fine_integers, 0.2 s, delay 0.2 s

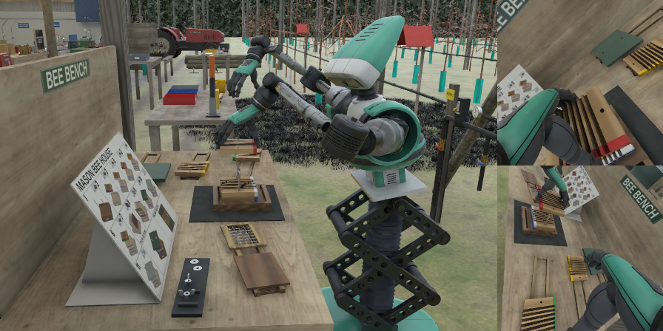R 476 -249 280, 0 0 -100, 64 77 0, 96, tips 15 -24 116, 21 118 117, 3 118 118, -13 119 114, -28 115 95. L 520 145 180, 3 -1 -100, -100 -1 -3, 96, tips 14 13 122, 21 -108 122, 5 -109 124, -12 -109 120, -28 -101 104. Base. Camera 552 1513 547, -4 -95 -30, -100 4 0
47593,-24893,28041,10718,29531,-5,9600,1483,-2416,11622,2101,11792,11652,344,11838,11829,-1293,11923,11433,-2759,11461,9456,52003,14492,18020,-22247,22004,-399,9600,1429,1292,12231,2064,-10841,12236,462,-10869,12371,-1188,-10932,12016,-2753,-10142,10387,0,0,0

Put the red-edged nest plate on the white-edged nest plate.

47613,-24917,28021,10716,29532,-18,9600,1440,-2414,11643,2097,11795,11649,350,11840,11824,-1288,11925,11428,-2775,11516,9443,52265,17123,16788,-22305,21913,-338,9142,1323,197,12430,2256,-10040,12446,397,-10305,12458,-1241,-10424,12161,-2776,-10216,10328,-13,-4,-1
